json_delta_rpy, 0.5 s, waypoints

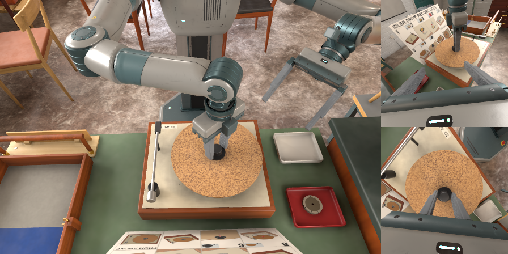R 650 26 920, 0 1 -100, -63 77 1, 44. L 582 220 995, 54 -61 -58, -75 -66 0, 128. Base. Camera 1012 -30 1514, -60 -2 -80, 1 100 -4

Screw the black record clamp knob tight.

{"right": {"position": {"x": 0.7, "y": 0.4, "z": -1.0}, "rotation": {"roll": 0.0, "pitch": 0.0, "yaw": 0.2}, "grip": 0.00}, "left": {"position": {"x": 0.1, "y": -0.2, "z": 0.3}}, "base": {"forward": -0.1, "left": 0.0, "turn_left": 0.0}}
